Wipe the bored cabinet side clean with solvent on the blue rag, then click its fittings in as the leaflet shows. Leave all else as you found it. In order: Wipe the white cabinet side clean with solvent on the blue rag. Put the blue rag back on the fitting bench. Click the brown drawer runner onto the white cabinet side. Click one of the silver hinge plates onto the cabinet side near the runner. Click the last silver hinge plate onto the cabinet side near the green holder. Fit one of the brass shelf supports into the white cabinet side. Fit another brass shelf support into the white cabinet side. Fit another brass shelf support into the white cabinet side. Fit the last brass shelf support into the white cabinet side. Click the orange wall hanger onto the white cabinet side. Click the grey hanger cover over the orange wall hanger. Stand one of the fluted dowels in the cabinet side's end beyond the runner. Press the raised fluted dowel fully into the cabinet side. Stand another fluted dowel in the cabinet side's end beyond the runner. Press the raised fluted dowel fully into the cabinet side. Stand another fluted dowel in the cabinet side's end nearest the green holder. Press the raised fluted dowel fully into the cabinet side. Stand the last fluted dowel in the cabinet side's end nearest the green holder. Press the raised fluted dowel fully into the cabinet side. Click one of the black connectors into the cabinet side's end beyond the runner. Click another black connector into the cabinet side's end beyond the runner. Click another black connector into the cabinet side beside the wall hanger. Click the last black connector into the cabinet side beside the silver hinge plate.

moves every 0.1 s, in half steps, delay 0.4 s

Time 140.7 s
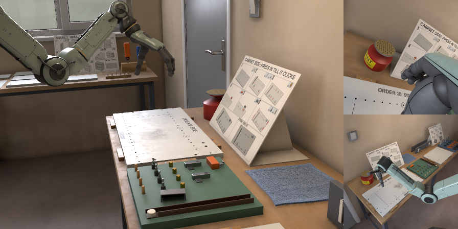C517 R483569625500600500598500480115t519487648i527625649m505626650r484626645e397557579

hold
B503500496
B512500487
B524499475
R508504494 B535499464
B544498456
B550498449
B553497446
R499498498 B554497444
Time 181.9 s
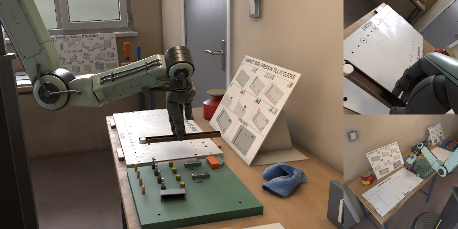C517 R504600530510600500493501600017t520536648i531572650m508573649r487551567e422558505

R469504596502494499500
R469504596503496501500
R470502598503496501500
R470502598503494501500
R470502598503494501500
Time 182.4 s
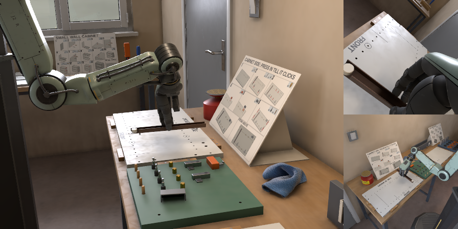C517 R495601557510600500487501599017t520536648i531572650m508573649r487551567e416560512

R470502598502494499500
R470504598502494499500
R471504597503496501500
R472502598503496501500
R472502598
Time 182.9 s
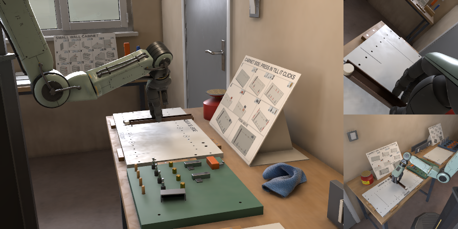C517 R485602585509600501482501598017t520536648i531572650m508573649r487551567e414560518

R475502599502498499500
R475502599
R478502599503498501500
R483510586
R491524554
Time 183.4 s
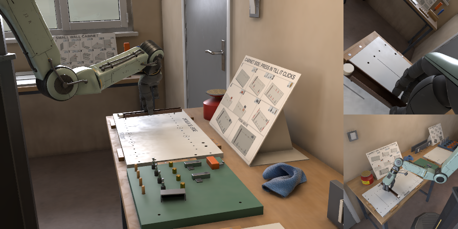C517 R477603612509600501479501598017t520536648i531572650m508573649r487551567e417557528

R498528526
R500514507
hold
hold
hold
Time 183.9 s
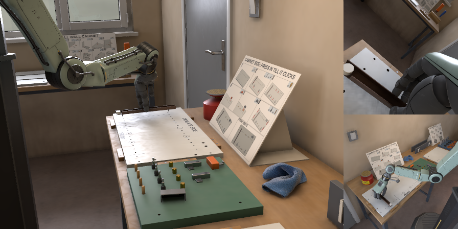C517 R471608634509600501478501597017t520536648i531572650m508573649r487551567e420553540

R502506503500502500500
R504510507500504500500
R503508505
R500506500
R500504500
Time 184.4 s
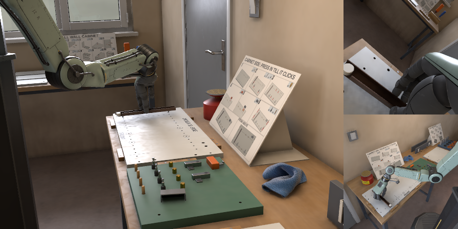C517 R472609634509600502478500598017t520536648i531572650m508573649r487551567e420553540

R500504500
R500502500
hold
hold
R500504500t502511497i499494498m500496498
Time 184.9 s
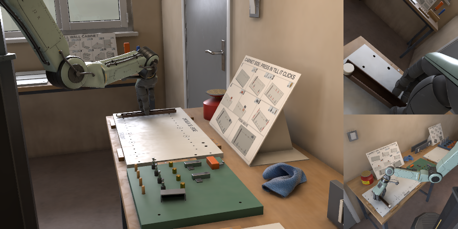C517 R472611635509600502479500598017t520536648i531572650m508573649r487551567e421553541

R500506500t501504499i500498499m500499499
R500504500t500499500i500501500m500501500
R500502500
Rt500499500i500501500m500501500
Ri500501500m500501500
Rt500497500i500503500m500503500
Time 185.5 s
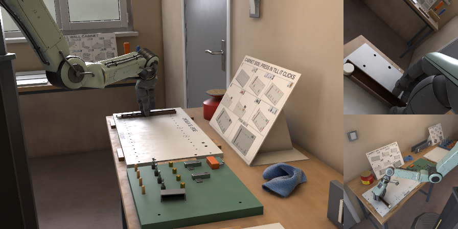C517 R472612635509600502479500598018t520536648i531573650m508573649r487551567e421553541

R500496500t500497500
R500486500i500503500m500503500r500499501
R499478498i500504500m500503500r500498506
Rt500501500i500503500r500497508
R500496500r500498508
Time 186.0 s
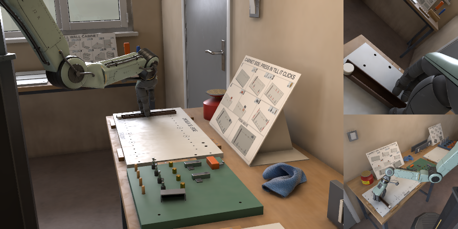C517 R472612635509600502479500598022t520534648i531575650m508575650r487551567e421552541

Rr500500506
Rr500500504
Ri500497499m500499500r500500503
Rt500504500i500494499m500496500
Ri500495500
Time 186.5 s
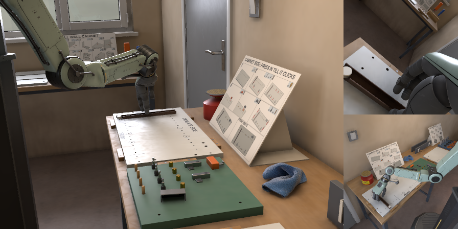C517 R472609635509600502479500598028t520532648i531580650m508579650r487548575e421553541

Ri500496500m500496500
Rt500503500i500496500m500496500
Rt500503500i500495500m500496500
Rt500503500m500495500
Rt500503500i500496500m500495500
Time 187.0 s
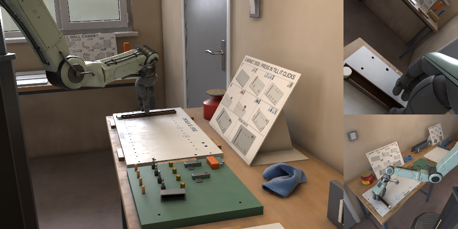C517 R472609635509600502479500598021t520535648i531575650m508576650r487548580e421553541

Rt499503500i500495500m500495500
Rt499503500m500495500
Rt500503500i499495500m500495500
Rt500504500i499496500m500495500
Rt500504500
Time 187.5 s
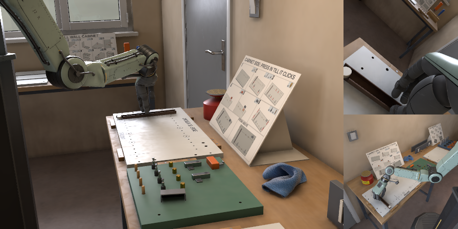C517 R472609635509600502479500598011t520539648i531569650m508570650r487548580e421553541

Rt500504500i500498500
R502500499t500504500
R505508497498500511500t500504500
R507516496496500519500t500502500
R504522495t500503499i499498499m500498499r500500499
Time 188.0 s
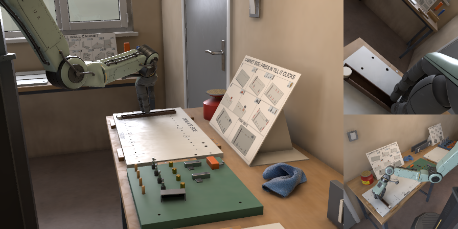C517 R472609635509600502479500598000t520545648i530562650m508562650r487548580e421553541

R500528493498500504500t501507497i499495498m500495498r500500497
R499536491t501506498m500496499r500500496
R498542489
R498544489i499496499r500501497
hold
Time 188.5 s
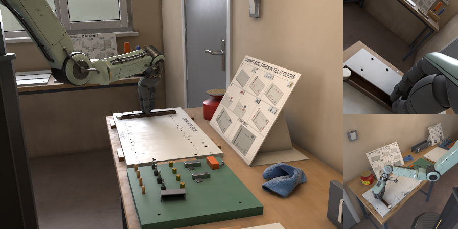C517 R472610635501600501479499598000t520548649i531562650m508562650r487548580e425550543

hold
R500518493t500505498i499498499m500500499
R501494494t500500499i500505500m500505500r500500502
R502466499t500493500i500505499m500511500r500499505
R501442502t500492501i501511501m500512501r500499505
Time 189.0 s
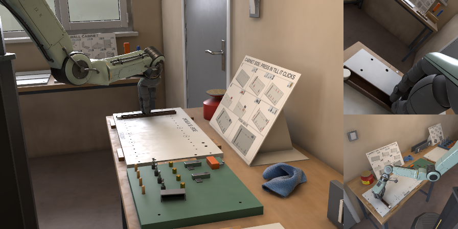C517 R472610635500600503480497598000t520547649i531560650m508559649r487549575e425550543

R499458498t500493501i500509501
hold
hold
R501502502
hold
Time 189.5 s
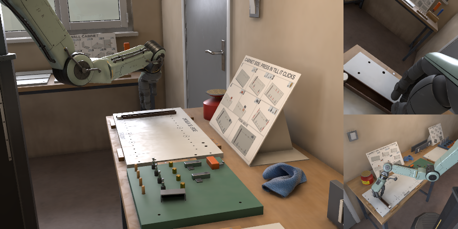C517 R473604634500600501480500598006t520543648i531567650m508569650r487548579e425550543

Rt500494501i500508501m500496497
Rt499479503i498525503m498484482
Rt500465502i493538501m499479461
Rt500456498i493539498m500487452
Rt501468496i494528495m501497462
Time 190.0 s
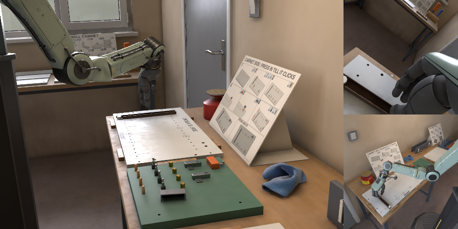C517 R473602635500600500479500598014t520540649i530572650m508573650r487548580e425550543

Rt500482496i495514496m501501480
Rm501500492
hold
hold
R501482494t500507501i499497501
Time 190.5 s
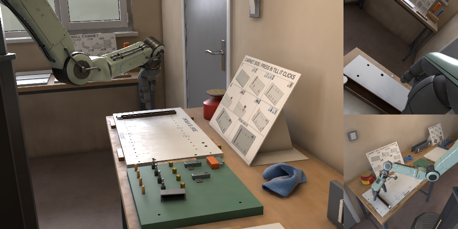C517 R473602635500600500479500598074t519493649i523620650m507553598r487548580e425550543

R506468484t500511501i499493501
R516476453502500496500t500513501i500490501
R526492420503502493500t500511500i500491500
R527500404503502493500t500511500i500495499
R529502403501500494500t500511500i500495499
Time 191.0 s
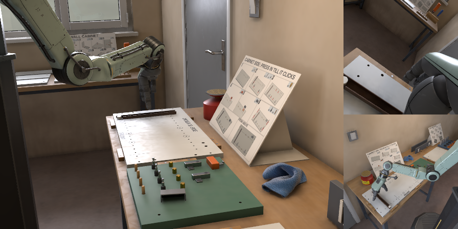C517 R473600634500600500479500598079t519489648i520623649m508553590r487548580e425550543

R529502403501500494500t500511500i500492499
R530502405501502494500t500511500i500490500
R530502405500502493500t500510500i500490500
R529500403500500493500t500510500i500490500
R529500403501500494500t500509500i500489500
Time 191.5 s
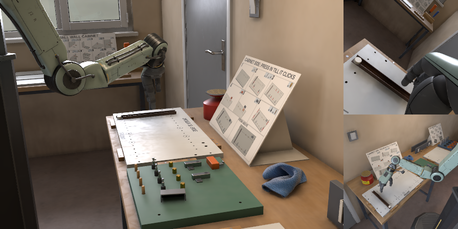C517 R480597614505600503480498598053t519508649i519609650m508553590r487548580e421555531

R529502403501502494500t500509500i500489500
R529502403498502494500t500509500i500489500
R530502405498500494500t500503500
R530502405501500494500t501502499i501495499m500500499r500500499
R529502403501502494500t500499500i500499500m499500500r500500501
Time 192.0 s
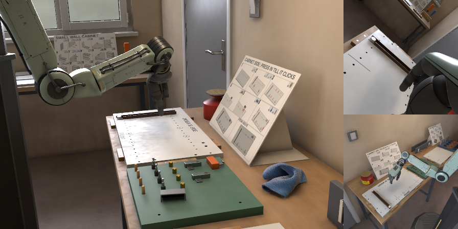C517 R488597587512599506481497598029t519524649i519593650m508553590r487548580e416559519

R530502402500502493500t500503500i500497500r500500501
R531500404500500493500t500503500i500496500m500500499r500500499
R530500405500500493500t500500501i500499500m500500501r500500499
R530500405500502493500t499500500i500499500
R530502402499502496500t501506499i501494499m500500499r500500499
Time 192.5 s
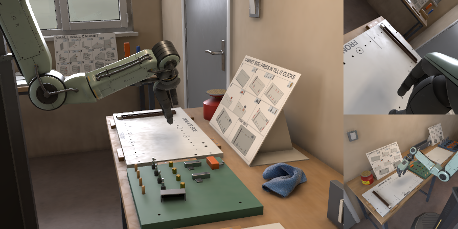C517 R497597560518598508482496598017t520531648i520581650m508552589r487548579e415560512

R530502402499500496500t500502500i500499500m500501500r500500501
R530500405500502493500m500501500
R529500403500502493500m500500501
R529500403500500493500t500499500
R529502410501500494500
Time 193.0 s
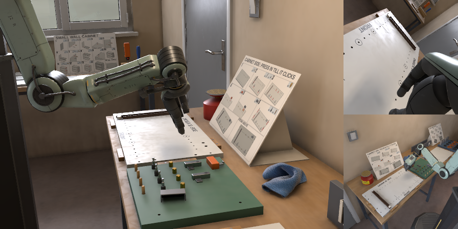C517 R506597534524597509483495598012t519534649i521578650m508552590r487548579e418559506

R521512435499502496500
R513522465
R504516488
hold
hold
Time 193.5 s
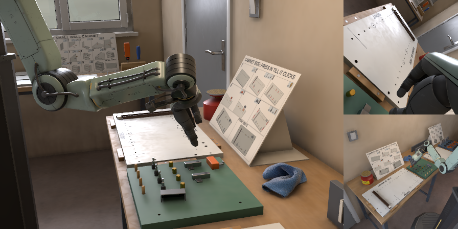C517 R514598508530595512482493598012t519534649i521578650m508553590r487548580e426556497

R497522499
R496544498
R499550498
R500542500
R498524501
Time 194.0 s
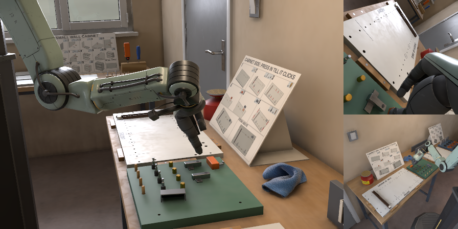C517 R516600503531594511483494598013t519534649i521578650m508553590r487548580e427555495

hold
R500500500
hold
Rt500502500i500499500
R500502500t500506500i500496500
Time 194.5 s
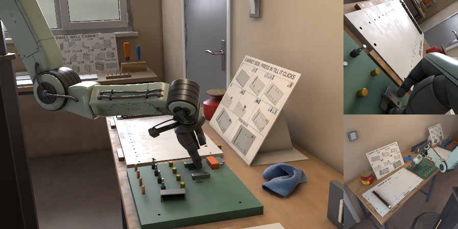C517 R516611503531594511483494598013t519534649i521578650m508553590r487548580e427556495

hold
R500502500t500505500i500496500
Rt500505500i501496500
Ri500496500
Rt500505500i500496500
Rt500502499i500499499
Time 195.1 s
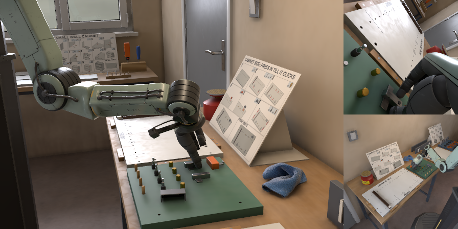C517 R516612503531594511483494598007t519538649i521575650m508553590r487548580e427556495

Rt501505498i501495498m500500498r500500498
Rt501508497i501492497m500499496r500500496
Rt501505499i501495499
Rt501503499i501497499m500500496r500500496
Rm500500496r500500497
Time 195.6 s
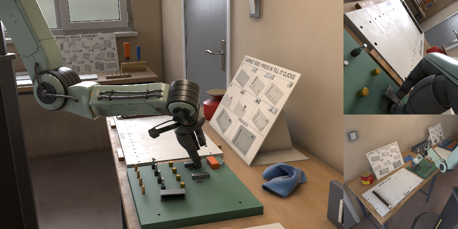C517 R516612503531594511483495598001t519542649i521572651m508553590r487548580e427555495

R500498500i500497499m500500496r500501497
R500490500m500500497r500501498
R500476500
R500454500
R497436507
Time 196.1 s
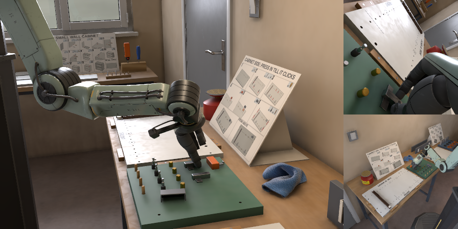C517 R516612503531594511483494598001t519542648i522572650m508552584r487548574e427556495

R482436534t500504499i501496499r500501499
R466448564t500505499i501495499m500501499
R455470584t500506498i501494498m500501498r500501498
R450492594t501508498i501493498m500501497r500501497
R449500595501500502500i501492498m500500497
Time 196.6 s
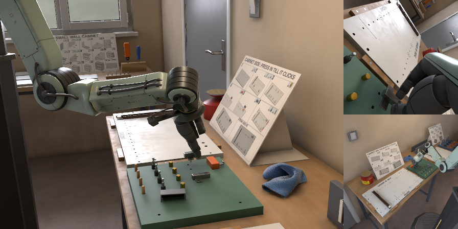C517 R515602503531594510483495598001t520542648i521572650m508552581r487549572e426556496

R450500594t501509498i501492498m500500497r500501498
R450500594
R447502594t501509497i501491497r500500499
R447502594
R449500595501498502500
